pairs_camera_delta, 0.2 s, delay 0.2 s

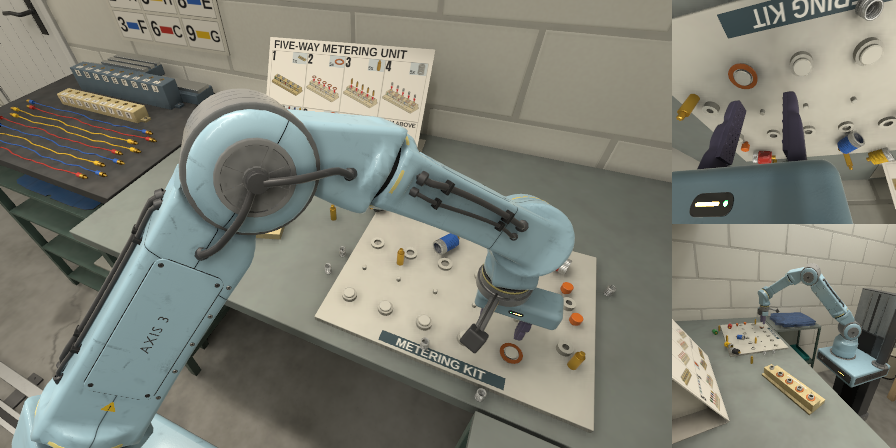R 231 148 576, 6 71 71, -91 -26 33, 40. Base. Camera 599, -5 -71 -70

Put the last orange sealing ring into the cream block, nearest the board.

position x=+26 y=+26 z=+1 rotation rx=+0.0 ry=+0.2 rz=-0.1 | base forward=+0 left=+0 turn_left=+0.0
